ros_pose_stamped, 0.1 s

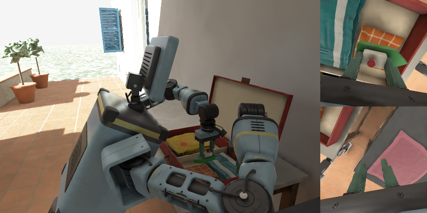R 428 -320 1040, 1 0 -100, 73 -68 1, 30. L 449 -46 955, 0 0 -100, -100 -9 0, 45. Base. Camera -34 -797 1480, 30 90 -31, 94 -33 -3
right_pose: {position: {x: 0.4281, y: -0.3198, z: 1.0405}, orientation: {x: 0.916, y: 0.400, z: 0.004, w: 0.002}}
right_gripper: {position: 0.0303}
left_pose: {position: {x: 0.4488, y: -0.0459, z: 0.9551}, orientation: {x: -0.737, y: 0.675, z: -0.001, w: 0.000}}
left_gripper: {position: 0.0446}
base: {forward: 0.0000, left: 0.0000, turn_left: 0.000}

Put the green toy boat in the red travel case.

right_pose: {position: {x: 0.4282, y: -0.3197, z: 1.0405}, orientation: {x: 0.916, y: 0.400, z: 0.004, w: 0.002}}
left_pose: {position: {x: 0.4453, y: -0.0803, z: 0.9471}, orientation: {x: -0.722, y: 0.692, z: -0.003, w: 0.001}}
left_gripper: {position: 0.0408}
base: {forward: 0.0002, left: 0.0000, turn_left: 0.000}
